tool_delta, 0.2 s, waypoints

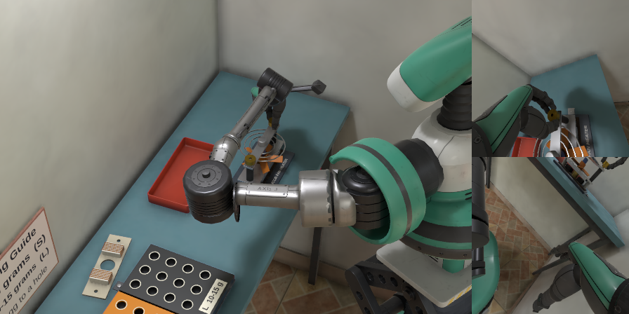R 466 1430 1321, 0 100 1, -99 0 17, 96, tips 15 -12 123, 21 106 124, 4 106 125, -12 107 122, -28 104 102. L 94 1202 1360, 0 100 0, 6 0 -100, 18, tips 15 -30 125, 23 -63 125, 6 -64 125, -10 -41 58, -22 -41 53. Base. Camera 2123, 0 70 71, 100 0 0

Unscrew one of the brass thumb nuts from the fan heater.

R500499501500500501500t500500500m500500500r500500500l500500500 L500500500501500410486t501490498i499505499m500506498r499499498l500499498 B500500500
